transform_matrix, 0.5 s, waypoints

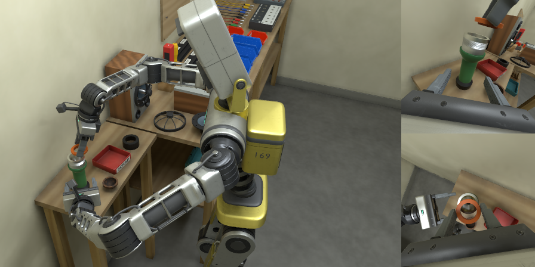R 530 11 1052, 30 15 -94, 43 -90 -1, 55. L 520 70 937, 40 -88 -24, -91 -42 0, 76. Base. Camera 34 1005 1960, 7 -78 -62, -99 -13 4
right matrix: 0.851 0.427 0.304 0.530 0.399 -0.904 0.152 0.011 0.340 -0.008 -0.940 1.052; gripper: 0.055
left matrix: 0.101 -0.909 0.404 0.520 -0.220 -0.416 -0.882 0.070 0.970 0.000 -0.242 0.937; gripper: 0.076
base: 0.000 0.000 0.000

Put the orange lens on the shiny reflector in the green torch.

right matrix: 0.850 0.426 0.308 0.545 0.398 -0.905 0.152 0.018 0.344 -0.007 -0.939 1.035; gripper: 0.051
